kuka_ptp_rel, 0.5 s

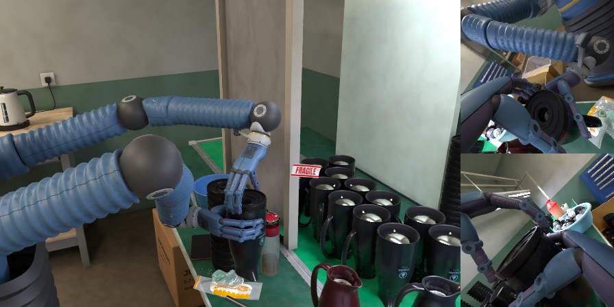R joints 122 20 -135 115 -146 115 46, 793 -168 997, 99 -10 0, -10 -99 0, 115, tips 15 -30 137, 22 101 144, 5 99 144, -12 101 138. L joints 110 4 -95 57 141 -93 -88, 777 -164 1047, 0 0 -100, 80 59 0, 116, tips 15 27 139, 23 -111 142, 6 -111 142, -11 -112 138. Torso joints 272. Camera 414 -1094 1574, 31 88 -37, 94 -34 -4

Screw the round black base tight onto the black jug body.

R: PTP_REL {A1 -0.29, A2 0.02, A3 -0.12, A4 -0.09, A5 -0.13, A6 -0.12, A7 0.16}
R: GRIP(100.7)
L: PTP_REL {A1 7.40, A2 8.94, A3 -8.84, A4 19.98, A5 -11.87, A6 37.13, A7 55.58}
SET_torso({t1 2.0})
